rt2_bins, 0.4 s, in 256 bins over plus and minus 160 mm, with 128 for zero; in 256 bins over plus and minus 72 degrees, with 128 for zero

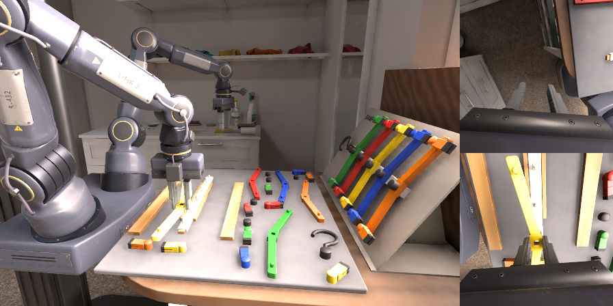R 354 -136 899, 0 4 -100, 100 4 0, 21. L 380 430 984, 0 0 -100, -34 -94 0, 40. Base. Camera 544 -708 1190, -12 95 -27, 99 12 -2

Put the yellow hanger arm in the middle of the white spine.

0 128 166 129 129 124 185 254 128 128 128 128 128 128 162 128 128 128
